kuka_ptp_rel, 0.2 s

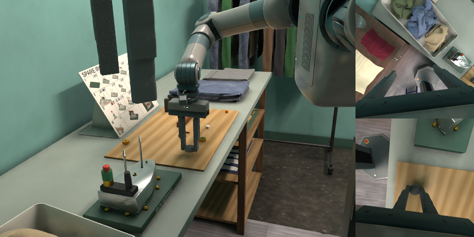R joints 73 50 -106 127 -117 74 8, 429 -233 41, 0 0 -100, 96 -27 0, 35. L joints 135 75 -105 110 -69 112 -112, 444 480 470, 0 0 -100, 50 -86 0, 128. Torso joints 783. Base. Camera 338 871 565, 11 -93 -35, -99 -10 -4

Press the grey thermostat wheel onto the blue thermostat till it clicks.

R: PTP_REL {A1 2.58, A2 -2.94, A3 2.33, A4 0.07, A5 4.16, A6 2.73, A7 1.60}
R: GRIP(21.9)
L: PTP_REL {A1 -0.05, A2 -0.03, A3 -0.03, A4 -0.09, A5 -0.04, A6 -0.03, A7 -0.07}
